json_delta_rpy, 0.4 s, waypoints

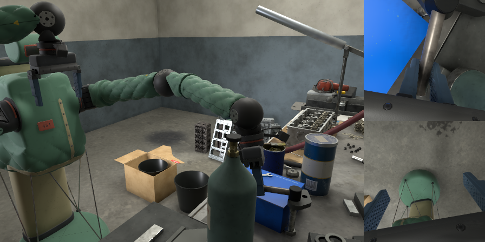R 608 -204 1160, 0 0 -100, 0 -100 0, 110. L 1127 26 921, 32 -18 -93, 28 -92 27, 17. Camera 1339 -600 1329, -57 76 -31, 80 59 -2

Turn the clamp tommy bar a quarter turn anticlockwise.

{"right": {"position": {"x": 0.4, "y": 0.2, "z": -0.1}, "rotation": {"roll": 0.0, "pitch": 0.1, "yaw": 0.1}}, "left": {"position": {"x": 8.8, "y": -20.7, "z": -0.2}, "rotation": {"roll": -6.7, "pitch": -2.2, "yaw": 14.1}, "grip": 0.14}}
